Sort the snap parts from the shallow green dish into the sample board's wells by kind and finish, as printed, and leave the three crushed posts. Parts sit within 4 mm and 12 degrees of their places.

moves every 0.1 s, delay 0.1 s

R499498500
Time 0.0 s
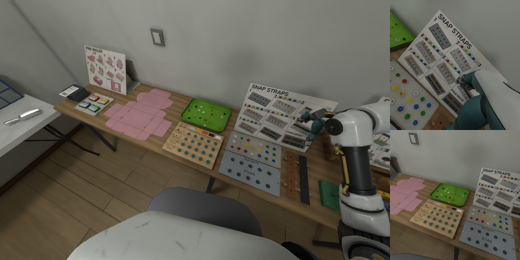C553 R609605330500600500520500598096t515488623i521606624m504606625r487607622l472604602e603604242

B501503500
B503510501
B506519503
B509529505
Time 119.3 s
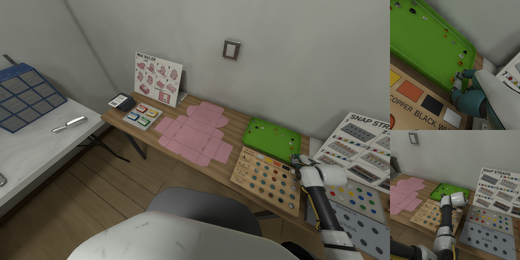C553 R629667315500600501547500588000t533578595i529610621m505540564r490538559l478538555e591615218

R497499511
R497499508
R498500506
hold
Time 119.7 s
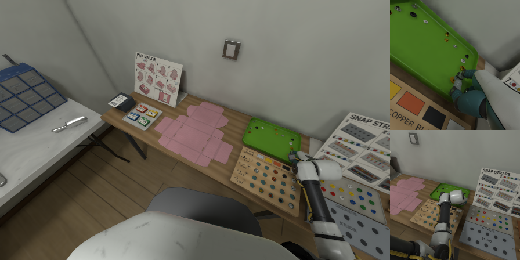C553 R628666320500600500547500588000t533578595i529610621m505540564r490538559l478538555e589617222

R499499501i500499501
hold
hold
hold
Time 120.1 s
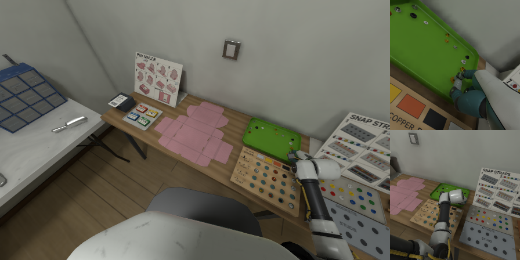C553 R628667320500600501547500588000t533578595i529610622m505540564r490538559l478538555e588618223

R499493500
R501487500i501500500
R508484499i500500499
R514486497
R517490496
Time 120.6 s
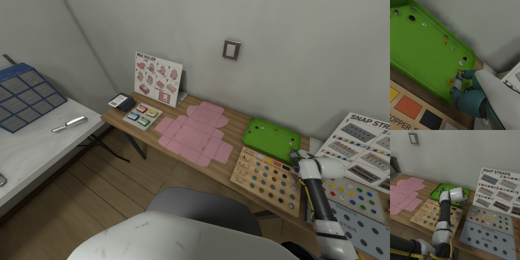C553 R629663320500600500547500588000t533578595i529609622m505540564r490538559l478538555e591616222

R515496497i500501500
R508498499
R502498500
hold
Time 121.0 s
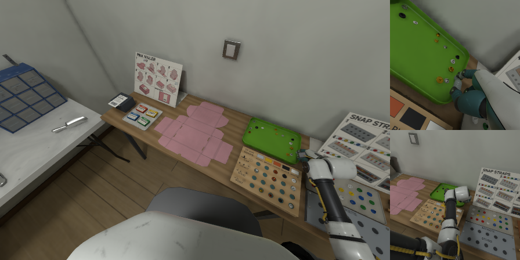C553 R635661319500600500547500588000t533578595i529610621m505540564r490538559l478538555e596612222

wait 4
R499499499
hold
hold
hold
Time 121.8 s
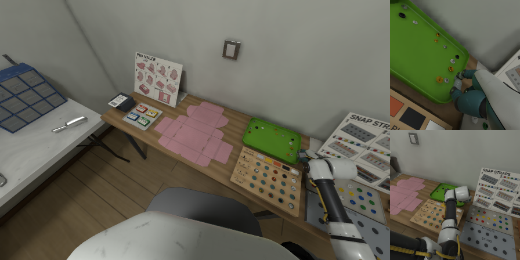C553 R635661319500600500547500588000t533578595i529610621m505540564r490538559l478538555e596612221

R496502502
R493506504
R493511503
R497512502
R499510500
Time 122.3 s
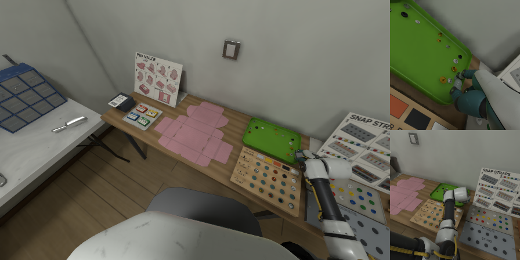C553 R634664320500600500547500588000t533578595i529610621m505540564r490538559l478538555e593614223

R499506500
R498503501
R498500504
R497499507
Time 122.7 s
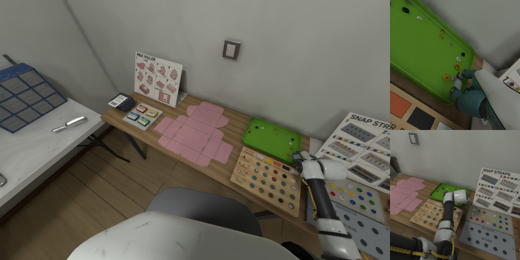C553 R633667320500600500547500588000t533578595i529610621m505540564r490538559l478538555e591616224

R497499510
R496499513i500499500
R496499515
R496499516
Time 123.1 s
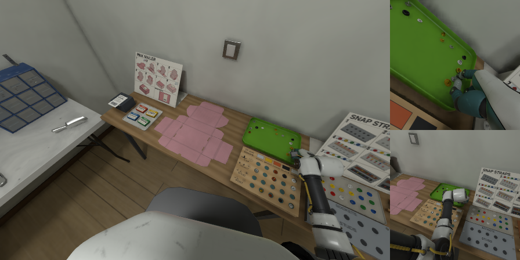C553 R633667324500600500547500588000t533578595i529610621m505540564r490538559l478538555e589617228

R495499516
R495499514
R496499511
R498499508i501499501
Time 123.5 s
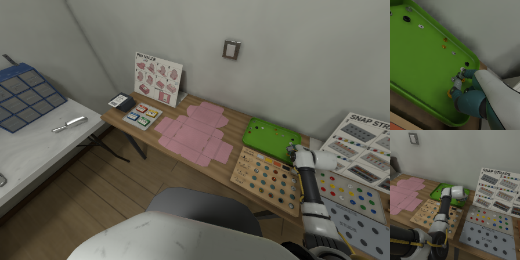C553 R631667330500600500547500588000t533578595i528610621m505540564r490538559l478538555e586619236

R498499505
Ri501500501
R499499501
hold
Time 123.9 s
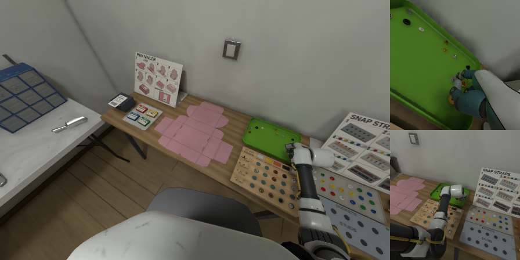C553 R631667332500600500547500588000t533578595i529610622m505540564r490538559l478538555e585620238

Ri500501499
hold
R499495500
R499487500i500499500
